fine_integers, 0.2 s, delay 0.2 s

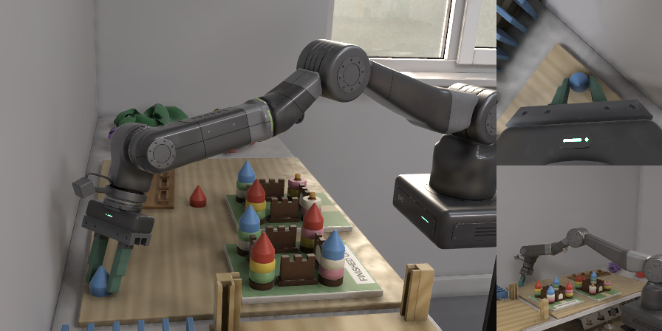R 850 292 851, 26 26 -93, 71 -70 0, 37. Base. Camera 796 1190 1339, -18 -93 -31, -98 18 4
85040,29157,85117,-27218,-11351,-5238,3746,0,0,0

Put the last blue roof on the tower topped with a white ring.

82360,27597,91172,-27213,-11351,-5269,3613,0,3,0
